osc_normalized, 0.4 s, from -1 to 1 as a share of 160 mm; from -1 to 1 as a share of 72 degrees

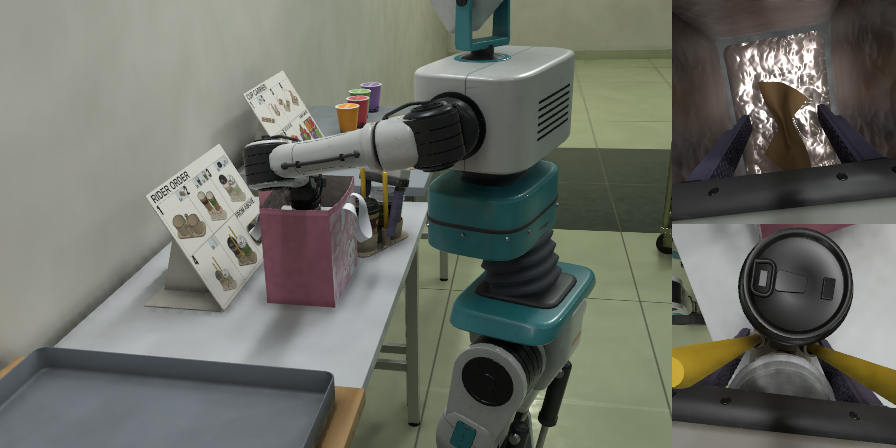R 478 -288 42, 4 31 -95, 99 -15 0, 91. L 484 -16 28, 7 -19 -98, -94 -33 0, 90. Base. Camera -485 1319 775, 52 -77 -36, -84 -54 -5

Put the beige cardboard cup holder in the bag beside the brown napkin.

[-0.001, 0.000, 0.152, 0.000, 0.000, 0.000, -0.33, 0.002, -0.001, 0.401, 0.000, 0.000, 0.000, -0.41, 0.000, 0.000, 0.000]
